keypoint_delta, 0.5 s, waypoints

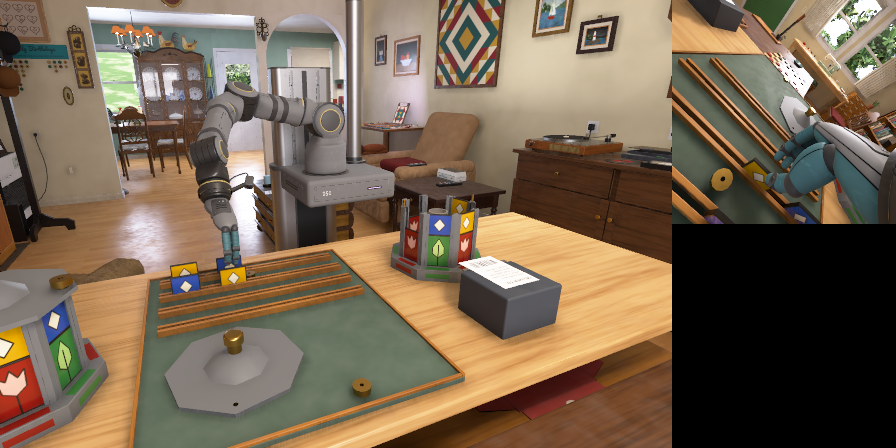R -212 304 721, 0 100 0, 37 0 -93, 18, tips 13 24 105, 18 55 106, 3 55 105. Base. Camera 381, -1 32 95, 100 2 0

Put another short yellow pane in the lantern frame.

R501507500502500496498500505t500501500i500498500m500499500 B500500500
